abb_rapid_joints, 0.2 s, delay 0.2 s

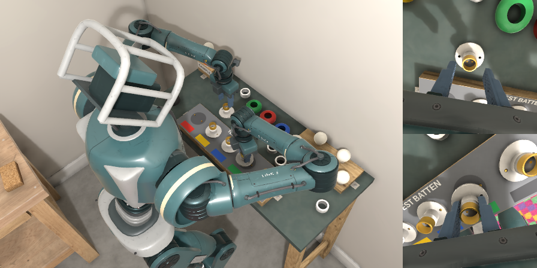R joints 89 32 -105 121 -100 77 -70, 341 -87 77, 1 0 -100, -34 -94 0, 28. L joints 86 37 -100 99 -95 78 -116, 461 146 76, 1 0 -100, 1 -100 0, 45. Torso joints 393. Base. Camera -130 -609 1195, 30 50 -81, 76 -64 -11
T_ROB_R: MoveAbsJ [88.7,32.1,-105.4,121.4,-99.8,77.1,-69.7], vmax, fine, tool0;
T_ROB_R: g_MoveTo 27.6;
T_ROB_L: MoveAbsJ [86.3,36.7,-100.4,98.9,-95.2,77.8,-116.4], vmax, fine, tool0;
T_ROB_L: g_MoveTo 44.6;
Set_torso [392.9];
Set_base [0.0,0.0,0.0];

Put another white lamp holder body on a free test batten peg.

T_ROB_R: MoveAbsJ [87.7,32.6,-106.2,120.4,-101.1,76.2,-70.9], vmax, fine, tool0;
T_ROB_R: g_MoveTo 21.6;
Set_base [-0.2,0.0,0.0];
